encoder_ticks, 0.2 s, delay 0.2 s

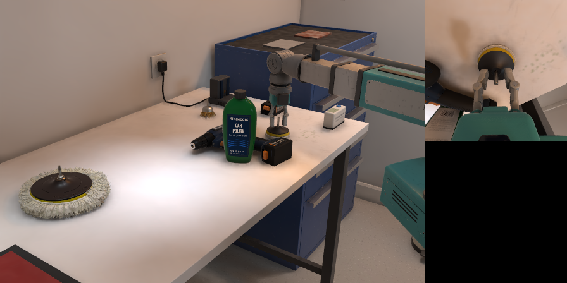R joints -29 70 96 0 -90 29, 614 314 845, 0 0 -100, 0 -100 0, 28. Torso joints 541. Camera -761 725 1388, 91 -13 -39, -14 -99 0
1717,70,96,2048,1021,2378,28,541

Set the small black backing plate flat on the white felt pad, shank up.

1717,70,96,2048,1021,2378,28,554
